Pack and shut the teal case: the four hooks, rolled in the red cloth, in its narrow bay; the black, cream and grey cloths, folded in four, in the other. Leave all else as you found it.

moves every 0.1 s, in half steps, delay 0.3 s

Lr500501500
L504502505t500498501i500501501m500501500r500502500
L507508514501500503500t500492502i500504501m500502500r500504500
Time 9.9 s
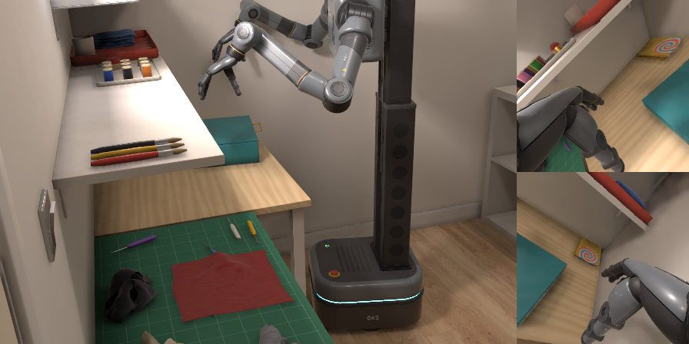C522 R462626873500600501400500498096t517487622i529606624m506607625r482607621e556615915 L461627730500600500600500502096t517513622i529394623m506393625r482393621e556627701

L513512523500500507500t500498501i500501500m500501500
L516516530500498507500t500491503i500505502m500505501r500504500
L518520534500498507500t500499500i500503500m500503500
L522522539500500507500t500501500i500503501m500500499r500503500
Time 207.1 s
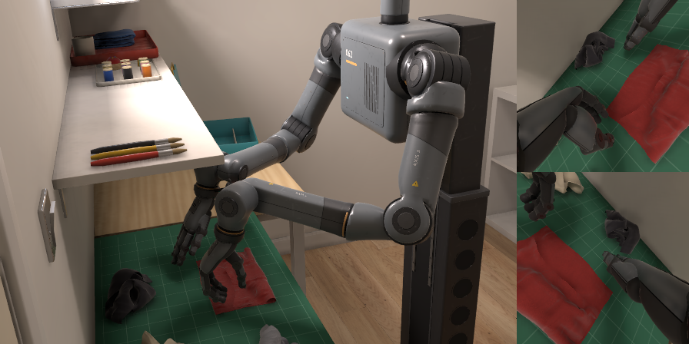C522 R460687580532594514415535461028t558603574i533643596m506653602r478642600e522640652 L475687528535594500594465499030t517476624i526430625m506430625r485430621e567639505

R551508503491502521500r500499501 L524488471504520522500
R551508503491502521500 L525488473504520522500
R549508502492504519500 L524490478504520522500
R547510502492504519500 L524492482503518521500
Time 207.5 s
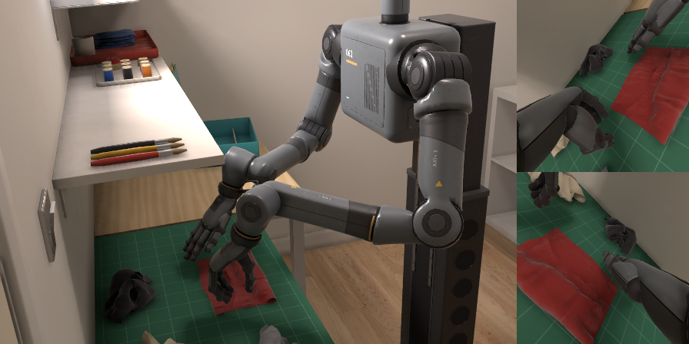C522 R469689581517598508410519461028t558603574i533643596m506653602r478645596e534643660 L479684521520598499597480484030t517476624i526430625m506430625r485430621e578638498

R542510502492502516500 L523496487504518519500
R540510501493502514500 L521498490505516518500
R537512498494502516500 L521500494508514517500
R538516494494502516500 L521504497511516517500
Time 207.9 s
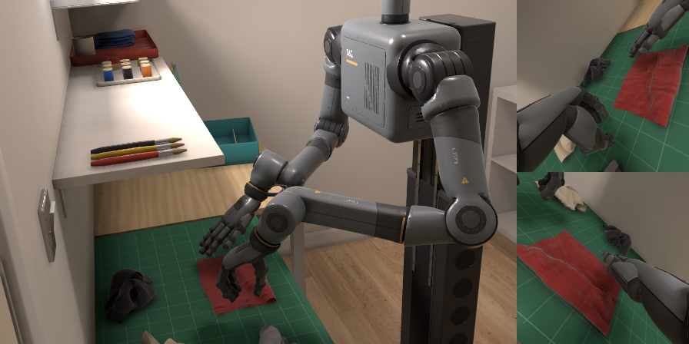C522 R480690581503600501407503462028t558603574i533643596m506653602r478644597e547644666 L484682517503600499595497469030t517476624i526430625m506430624r485430621e592635494

R539518492494502516500 L522506496512516515500
R539518488494502516500 L522506496512516515500
R539520485493504517500 L524508497511516517500
R539522485493504517500 L522508496511516517500
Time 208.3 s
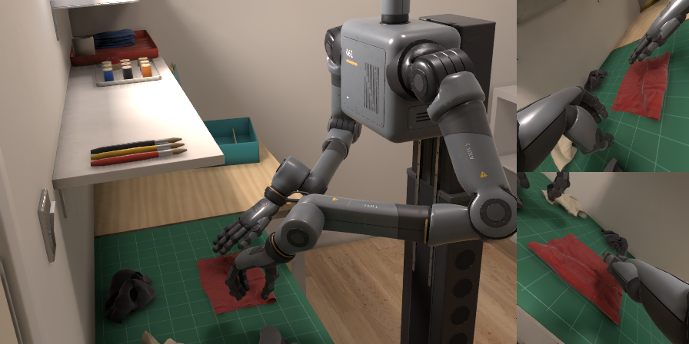C522 R488693580491600496407490464028t558603574i533643596m506653602r478644597e558643670 L488682516490599506590511458030t517476624i526430625m506430624r485430621e601631490

R539522485494502516500 L522508496512514515500
R536522483496502514500 L521508497510514514500
R533522483496502514500 L521508497510514514500
R531522482496502514500 L518508498510514514500
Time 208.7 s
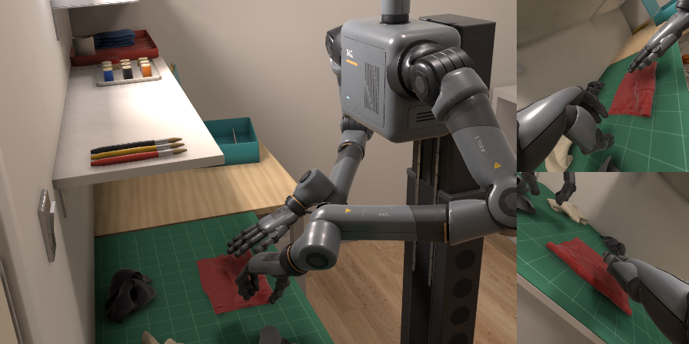C522 R496698577478597492408477467028t558603574i533643596m506653602r478644597e567642669 L493684515479597516582526449030t517476624i526430625m506430624r485430621e607625486

R530520484494502513500 L517508497508512513500
R524518485495502511500 L516508498507510512500
R522516486497500508500 L513508499508510510500
R517514489498500506500 L510506499504508508500
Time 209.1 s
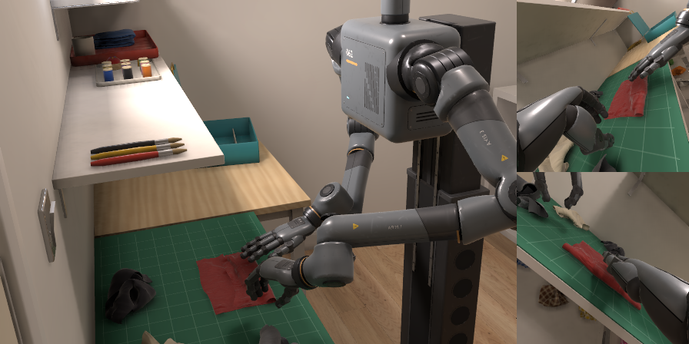C522 R503702573468594489411466469028t558603574i533643596m506653602r478644597e572642667 L497685515471592525573538443030t517476624i526430625m506430624r485430621e610620482

R513512492498502506500 L509506501503506507500
R507506493 L504504501502504504500
L500500500
hold
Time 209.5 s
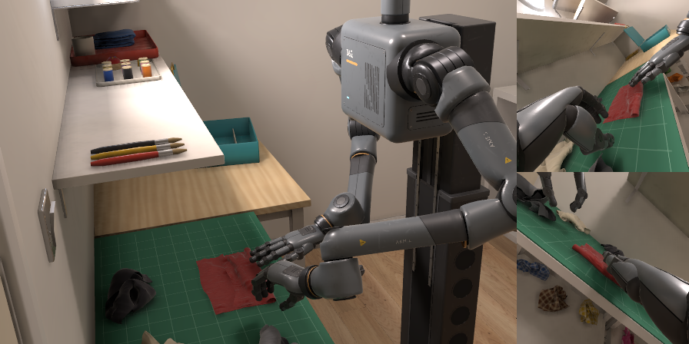C522 R508706570462592487413460471028t558603574i533643596m506653602r478644597e572642665 L500687514466589530566546440030t517476624i526430625m506430624r485430621e612622485

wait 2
R501504503
R499510502
R499516502
R499518502
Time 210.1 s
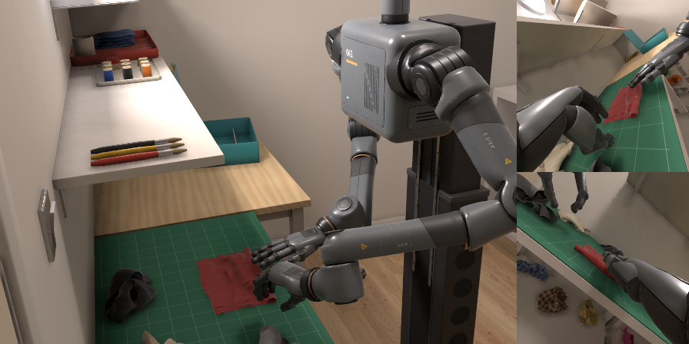C522 R508706569461591487413459472028t558603574i533643596m506653602r478644597e572643664 L500687515465588532565547440030t517476624i526430625m506430624r485430621e612623487

R499518502
R498518499
R498516499
R500512500
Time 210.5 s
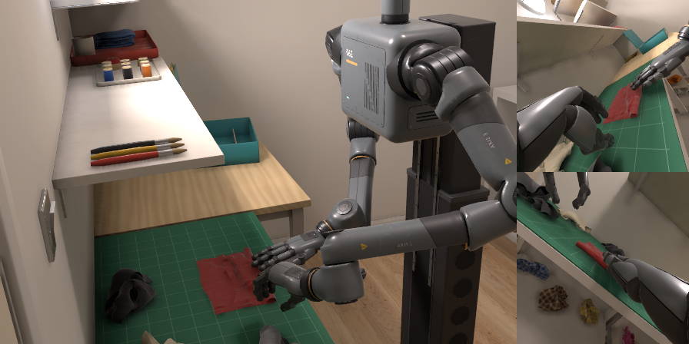C522 R508710570462591487413460472028t558603574i533643596m506653602r478644597e571643664 L500687515465588532565547440030t517476624i526430625m506430624r485430621e612623487

hold
hold
hold
hold
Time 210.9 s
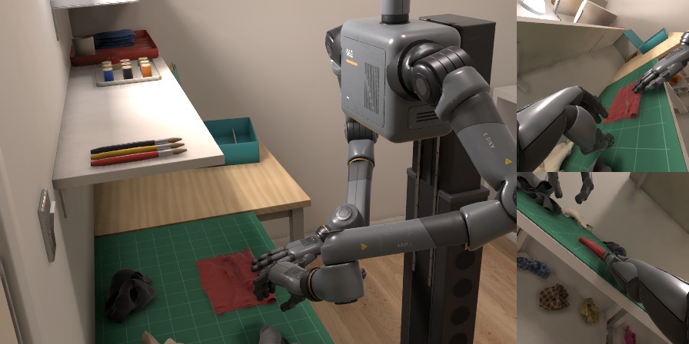C522 R508713570461591487413459471029t558603574i533643596m506654601r478644597e569644663 L500687515465588532565547440030t517476624i526430625m506430624r485430621e612623487

R497502501m500498501
R494502498
R492502497
R489502498 L500500500
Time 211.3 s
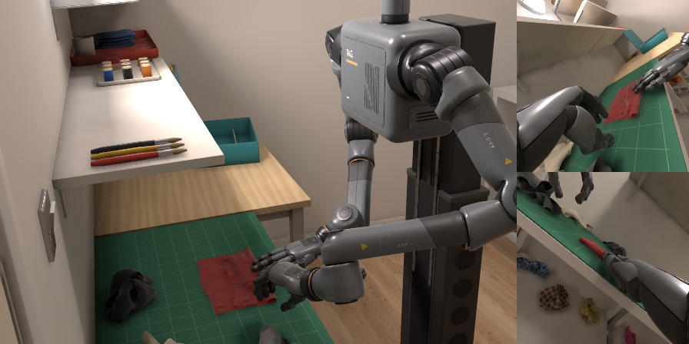C522 R508713570461591487413459472029t558603574i533643596m506654601r478644597e569644663 L500687515465588532565547440030t517476624i526430625m506430624r485430621e612623487

R488500497m500499502
R488500497
R488502497
R486502496m500498503
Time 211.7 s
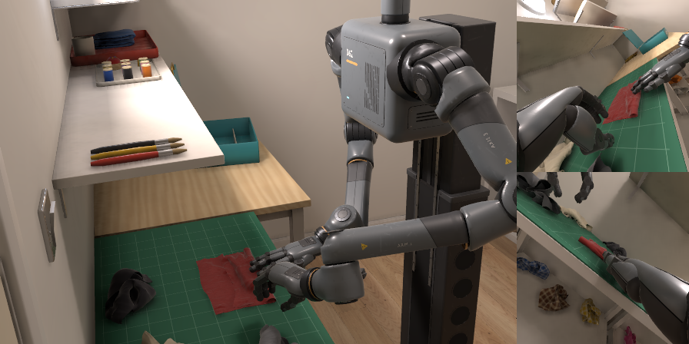C522 R506713569461591487413459472028t558603574i533643596m506653600r478644597e569644662 L500687515465588532565547440030t517476624i526430625m506430624r485430621e612623487

R486500496
R486500496
R486502496m500498502
R488502497i500499501
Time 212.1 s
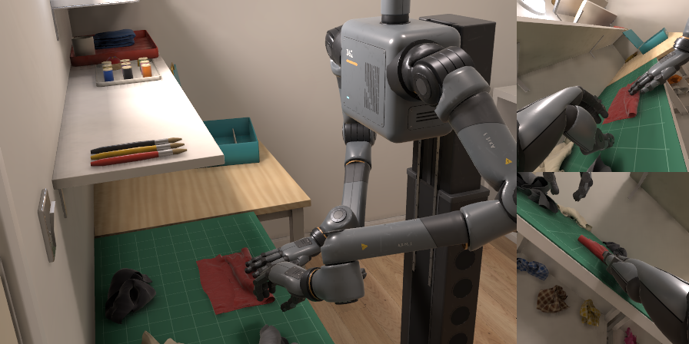C522 R503713568461591487413459472029t558603574i533643596m506653601r478645597e567645661 L500687515465588532565547440030t517476624i526430625m506430624r485430621e612623487

R489502498r500499501
R489502498m500499500
R492500497m500500499
R494500498
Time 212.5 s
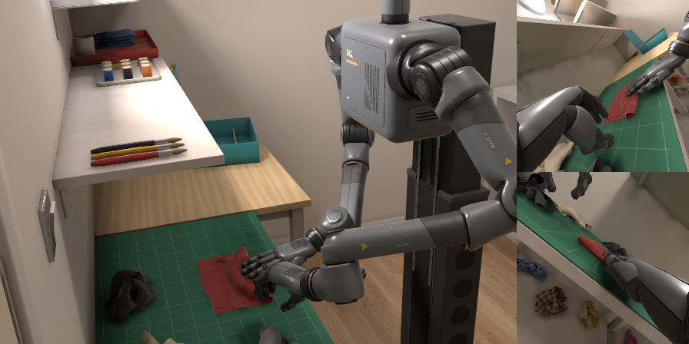C522 R501713567461591487413459471028t558603574i533643596m506652603r478645596e566645660 L500687515465588532565547440030t517476624i526430625m506430624r485430621e612623487

Ri500499500m500501499r500498501
Rm500501499
Ri500500499r500499501
Ri500501500m500501500
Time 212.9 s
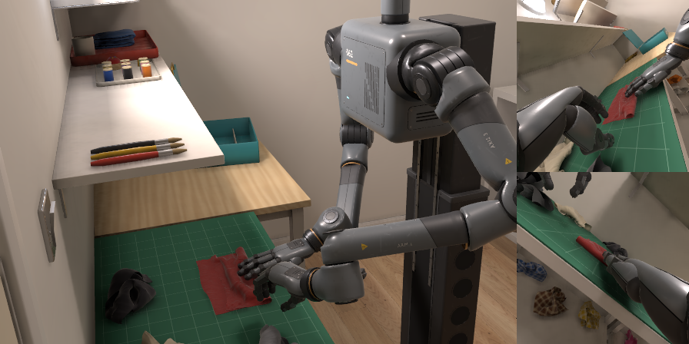C522 R499713567461591487413459471027t558603574i533643597m506651602r478645597e565646659 L500687515465588532565547440030t517476624i526430625m506430624r485430621e612623487

hold
hold
hold
R498500499r500500501
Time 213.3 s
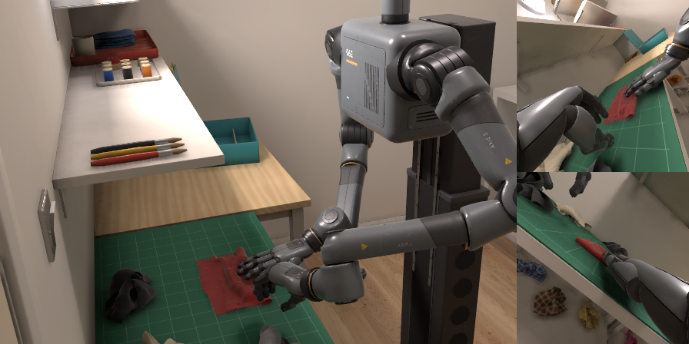C522 R499713567461591487413459471028t558603574i533643596m506653601r478644597e565646659 L500687515465588532565547440030t517476624i526430625m506430624r485430621e612623487

R497496498
R494492498
R492492497r500500499
R489494498r500500499e489502502
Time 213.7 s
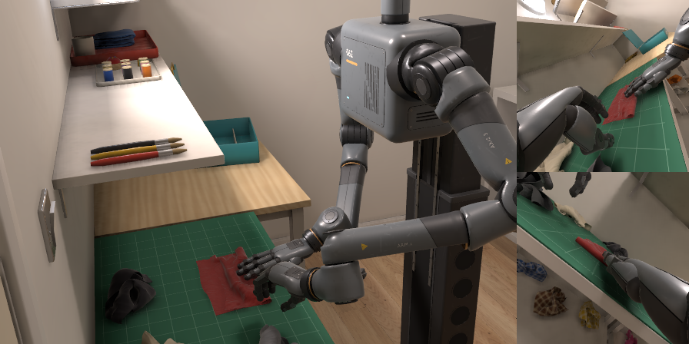C522 R499713567462591487413459472028t558603574i533643597m506653601r478644597e565646659 L500687515465588532565547440030t517476624i526430625m506430624r485430621e612623487

R485494497
R483498496
R486500496
R489502498
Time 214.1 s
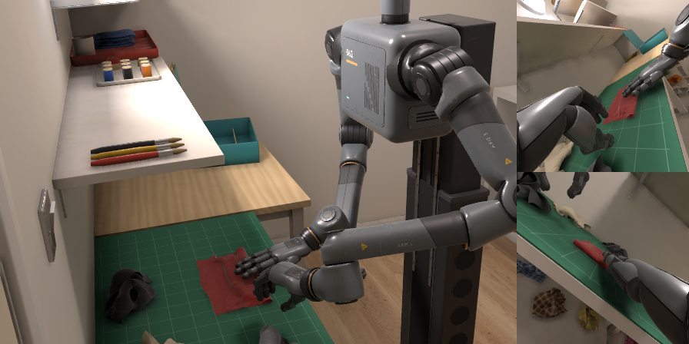C522 R497711566462591487413460472028t558603574i533643597m506653602r478644597e564646659 L500687515465588532565547440030t517476624i526430625m506430624r485430621e612623486

R494506498
R497508501
R500508500
R500506500
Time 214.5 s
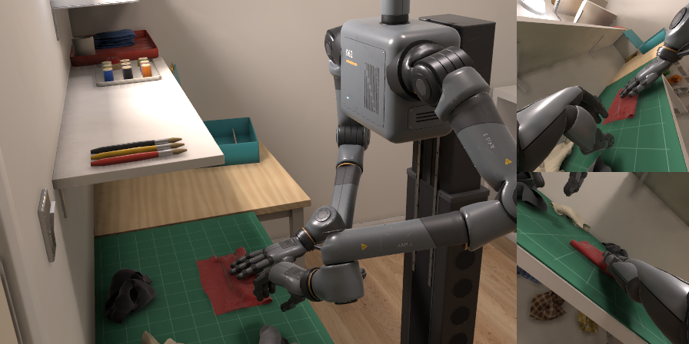C522 R494711565462591487413460471028t558603574i533643597m506653602r478644597e562646658 L500687515465588532565547440030t517476624i526430625m506430624r485430621e612623486

hold
R502502501m500499501
R505502503i500499500
R508502503m500498501
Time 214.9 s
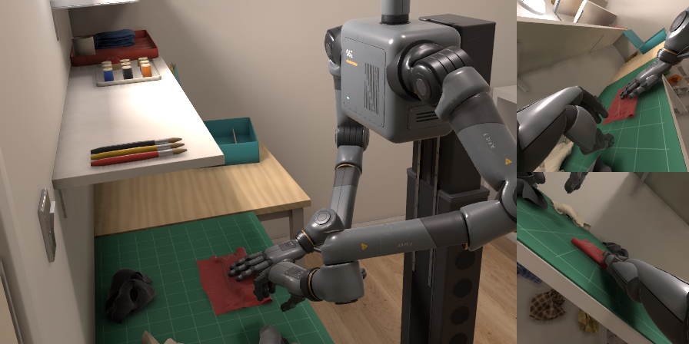C522 R494713565461591487413459472029t558603574i533643596m506654600r478644597e562646657 L500687515465588532565547440030t517476624i526430625m506430624r485430621e612623486

R509502504
R511502505i500499501m500498502r500500501
R512502503m500498502
R512500503
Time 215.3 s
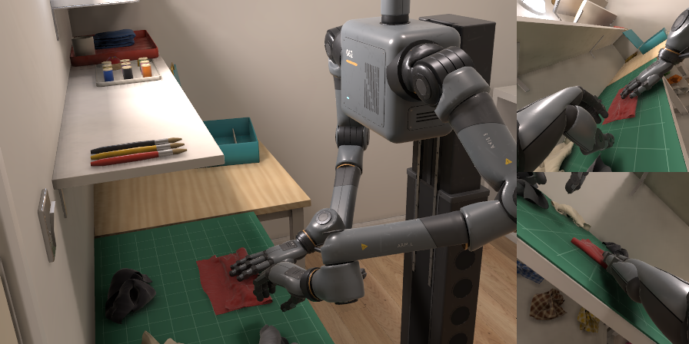C522 R494713566461591487413459472029t558603574i533643596m506654600r478644596e562646658 L500687515465588532565547440030t517476624i526430625m506430624r485430621e612623486

R514500504m500498502r500499501
R515502503r500499501
R515502503i500501500m500498503
R516502506
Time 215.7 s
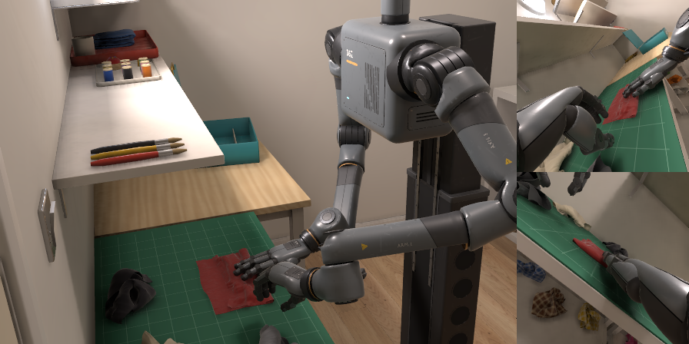C522 R497713567461591487413459471028t558603574i533642596m506653600r478645596e563646659 L500687515465588532565547440030t517476624i526430625m506430624r485430621e612623486

R516500506
R516500506i500500499
R516500506i500499500m500497503
R514502504
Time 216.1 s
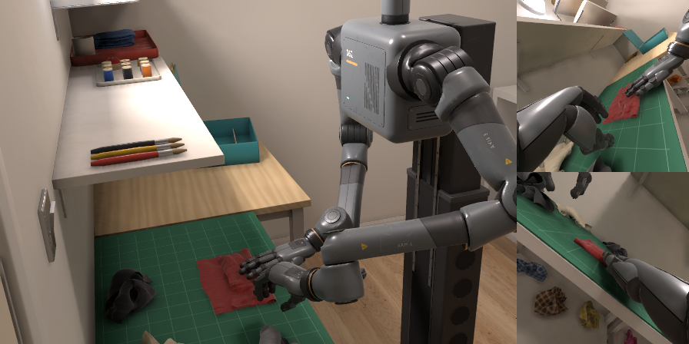C522 R500713567461591487413459472029t558603574i533643596m506654600r478644597e565645660 L500687515465588532565547440030t517476624i526430625m506430624r485430621e612623486

R512502503
R512502503m500497503
R511500502m500497504
R508500503
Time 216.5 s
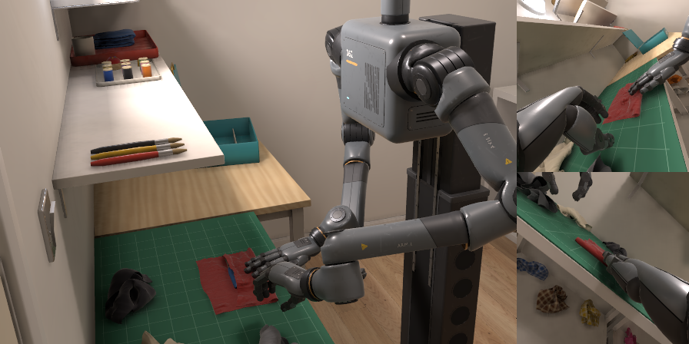C522 R504713568461591487413459472028t558603574i533642596m506653601r478644597e567645662 L500687515465588532565547440030t517476624i526430625m506430624r485430621e612623486

R505502503
R502502501500500500500
hold
hold
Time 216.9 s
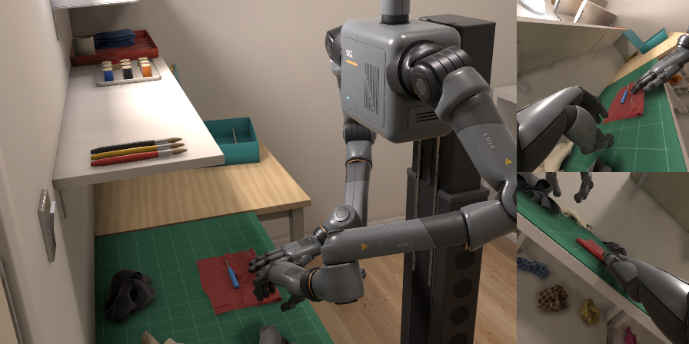C522 R506713569461591487413459471028t558603574i533642596m506653601r478644597e568644662 L500687515465588532565547440030t517476624i526430625m506430624r485430621e612623486

hold
R500490500
R500476500m500497503
R500466500m500499501
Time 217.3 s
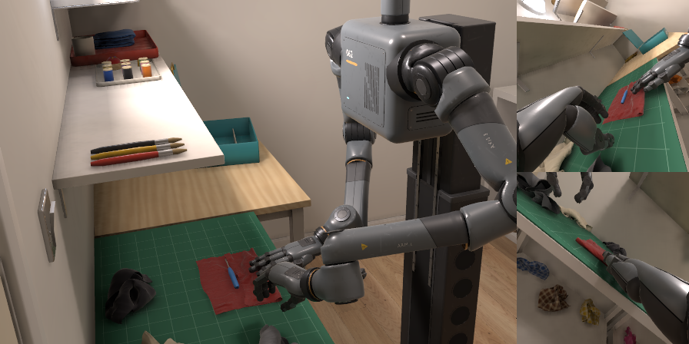C522 R506713569461591487413459471028t558603574i533642596m506653601r478644597e568644662 L500687515465588532565547440030t517476624i526430625m506430624r485430621e612623486

R497462501m500502498
R491462499501500496500m500503497
R482462495503500492500
R470460492504500486500
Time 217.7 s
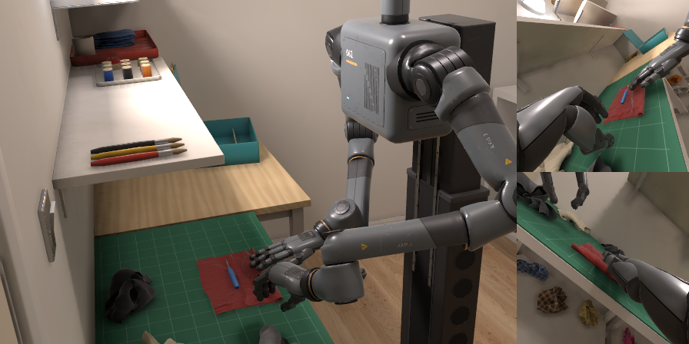C522 R506707569461591487413459471027t558603574i533642596m506650604r478644597e570644664 L500687515465588532565547440030t517476624i526430625m506430624r485430621e612623486

R455460492506500480500
R446460488508500477500e482512469
R438460488508500477500
R438462488508500474500e451516462
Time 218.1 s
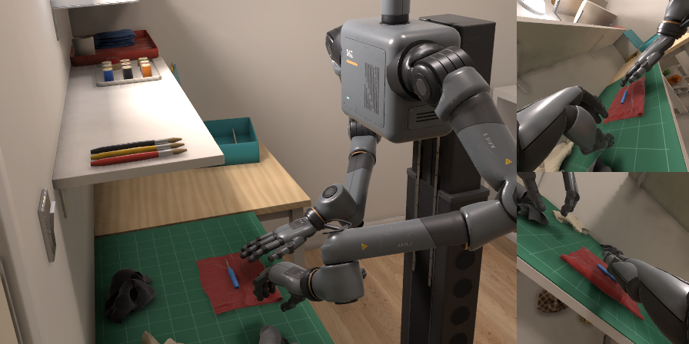C522 R501699568469594489410467471028t558603574i533642596m506653602r478644597e572643663 L500687515465588532565547440030t517476624i526430625m506430624r485430621e612623486

R443466488508500477500e428514471
R452472489508500481500e429510477
R461480493507500483500e440506482
R479488496502500489500e463502490
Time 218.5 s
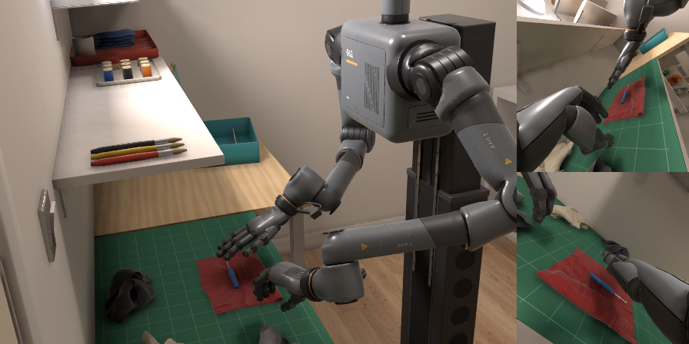C522 R488690566487599495406486469028t558603574i533642596m506653602r478644597e565646655 L500687515465588532565547440030t517476624i526430625m506430624r485430621e612623486

R494494498
hold
hold
hold
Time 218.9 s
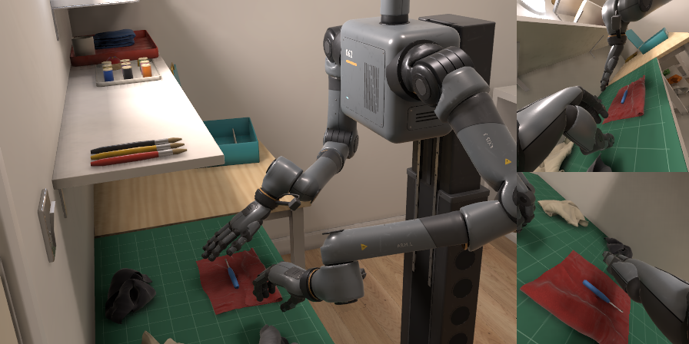C522 R482687565497600498405497469028t558603574i533642596m506653602r478644597e553648651 L500687514465588532565547440030t517476624i526430625m506430624r485430621e612623486

Rt510493504i499496506m500498502
Rt523468520i498487514m500487511r501495505
Rt514438538i497472523m500471519r502484514
Rt481415545i497471520m500468517r503471520
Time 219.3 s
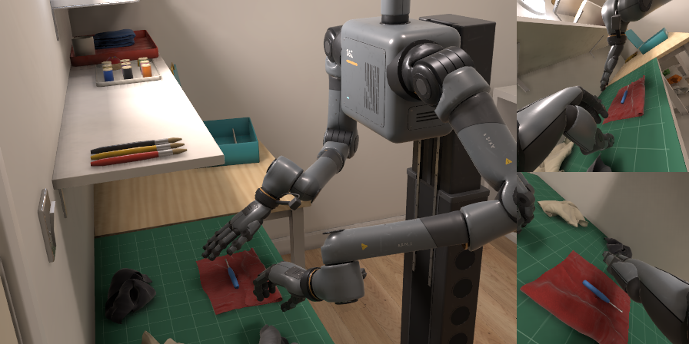C522 R482686565497600498405496469028t558603574i533642596m506653602r478644597e552648651 L500687515465588532565547440030t517476624i526430625m506430624r485430621e612623486

Rt443414531i498481512m500470511r502477515
Rt448446514i499488506m500481505r502484508
Rt469470499r501488504
Rt487487497
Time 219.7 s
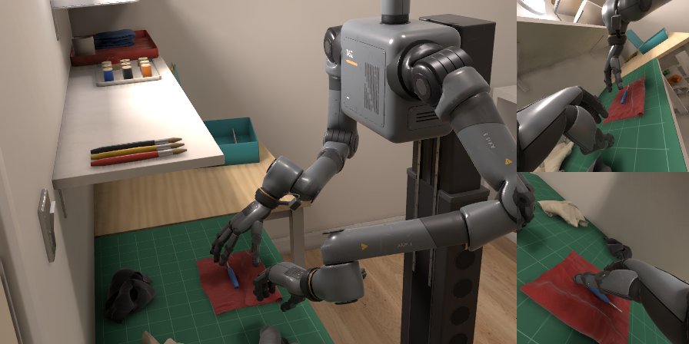C522 R482687565497600498405496469070t566532618i530614620m506622621r480622615e552648651 L500687515465588532565547440030t517476624i526430625m506430624r485430621e612623486

Rt492498499i500497501m500496500r501492502
R500502500t494503501i499495502m500499500r501494501
R498504499t497509502i499492502m500497500r501492500
R498506499500498500500t499506501i499493501m500496500r500496500
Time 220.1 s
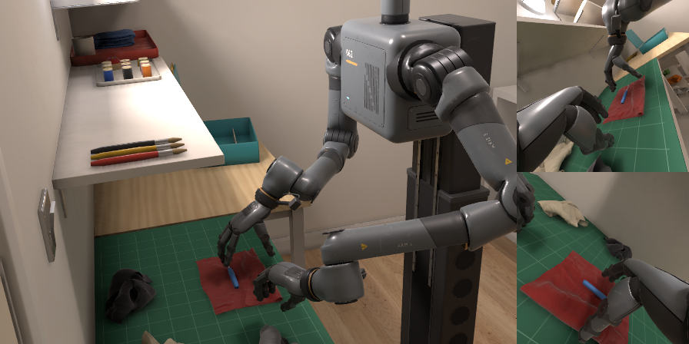C522 R482687565497600498405496469096t521489623i529606623m506608625r482607620e552648651 L500687515465588532565547440030t517476624i526430625m506430624r485430621e612623486

R498508499t500506500i499493500m500492500r500495500
R498510499t500506499i500498499m500488500r500495500
R498510499t500506499i500496499m500488500r501492500
R498510499500498500500t500504499i500496500m500489500r501490500
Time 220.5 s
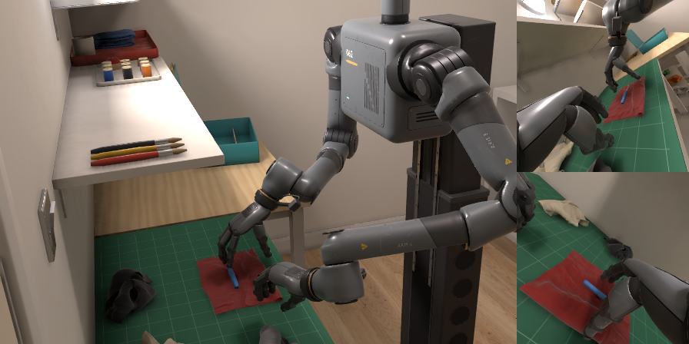C522 R482688564497600498405496468088t517496624i528597625m506603625r483600621e552648651 L500687515465588532565547440030t517476624i526430625m506430624r485430621e612623486

R498510499t500505499i499493500m500494500r501493500
R498512499500498500500t500509500i499489500m500495500r500495500
R499512497t500506500i499493500m500493500r501493500
R499512497t499508500i499491500m500490500r501490500
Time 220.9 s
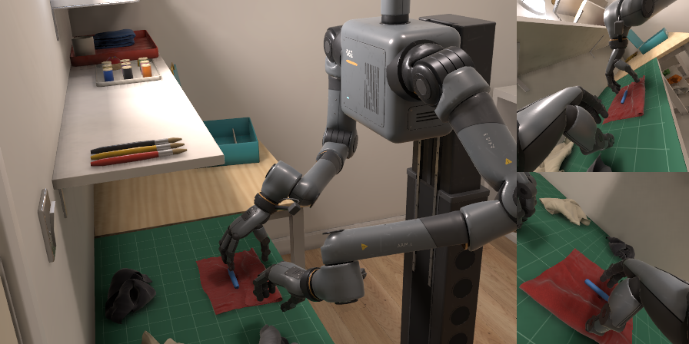C522 R481690564497600498406496467071t517503624i528592625m506589625r484590621e552648651 L500687515465588532565547440030t517476624i526430625m506430624r485430621e612623486

R499510497500498500500t499510500i499493500m500493500r501493500
R498510499i499489500m500495500r500495500
R498508499t500509500i499494500m500493500r501493500
R498506499t500509500i500495500m500489500r501489500
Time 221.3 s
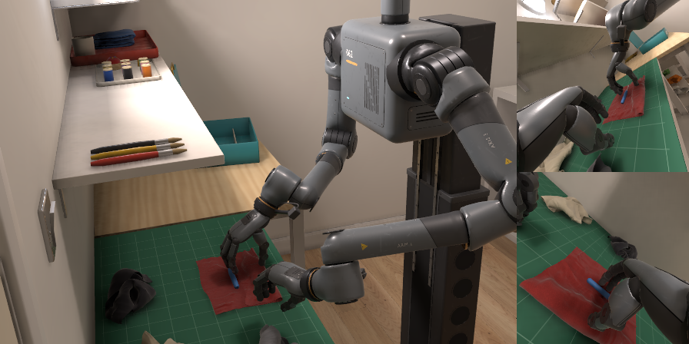C522 R481693563497600498406496466052t517512624i527581625m506580625r484580621e551648651 L500687515465588532565547440030t517476624i526430625m506430624r485430621e612623486

R500504500t500504500i500495500m500495500r500495500
Rt500504500i500495500m500495500r500495500
Rt500502499i500499500m500499500r500497500
Rt501509498i500497499m500497499
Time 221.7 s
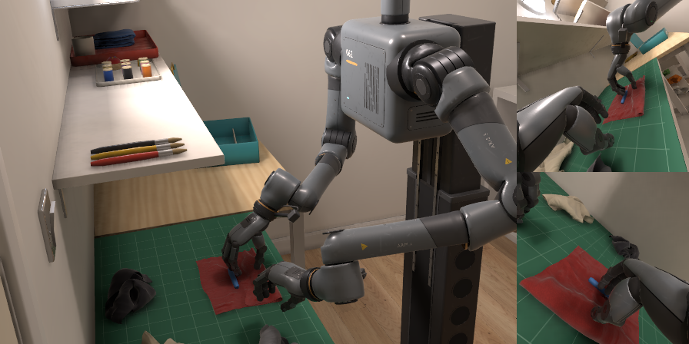C522 R481694563497600498406497466032t516523624i526572625m506570625r485571621e551648651 L500687515465588532565547440030t517476624i526430625m506430624r485430621e612623486

Rt500502500i500498500m500499500
Rt500503500i500497500m500499500
R497500501t500499500i500499500r500501500
R494500498t500497500i500501500m500502500r500502500
